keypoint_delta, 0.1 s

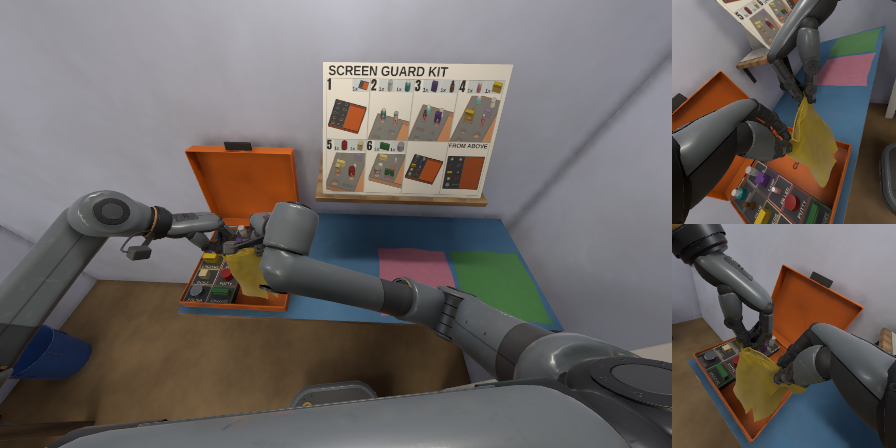R -183 444 296, -33 94 -8, -36 -5 93, 0, tips 17 40 125, 24 54 126, 6 51 126, -13 47 121. L -276 461 301, 13 99 -9, -67 3 -74, 0, tips 19 -49 122, 25 -64 123, 6 -49 125, -13 -51 121. Base. Head -5 50. Camera 718, 0 77 64, 100 0 0

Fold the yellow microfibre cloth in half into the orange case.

R496508498499500498500500498t501515495i499491497m500493497r499501500 L496509498500500495499501496t500484493i500507499m500507496r500500500 E501500
